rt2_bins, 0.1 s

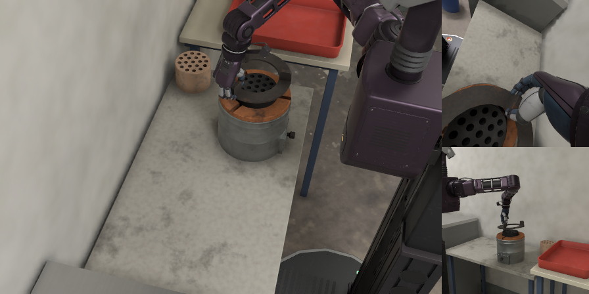R 416 -223 262, -19 -42 -89, 40 80 -46, 29, tips 11 20 103, 19 61 105, 4 62 105, -9 36 47, -18 35 43. Base. Camera 180 801 1243, 17 -63 -76, -96 -28 2

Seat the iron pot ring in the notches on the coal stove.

0 128 128 127 128 128 128 210 128 128 128 128 128 128 128 128 128 128 128 128 128 128 128 128 128 128
